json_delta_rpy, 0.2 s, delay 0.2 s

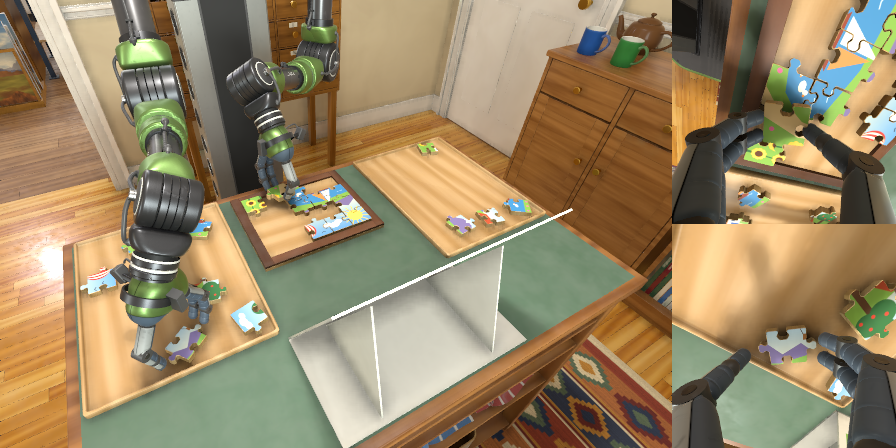R 661 -338 39, 0 1 -100, -62 78 1, 74, tips 0 -46 145, 12 45 146, -12 45 147. L 388 -56 49, 5 -4 -100, 96 27 3, 41, tips 0 29 145, 12 -29 147, -12 -29 146. Base. Camera 1061 -284 585, -64 36 -68, 48 88 2

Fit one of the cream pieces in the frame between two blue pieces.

{"left": {"position": {"x": 0.1, "y": -1.0, "z": -0.3}, "rotation": {"roll": 0.3, "pitch": 0.2, "yaw": -0.7}, "grip": 0.21}}
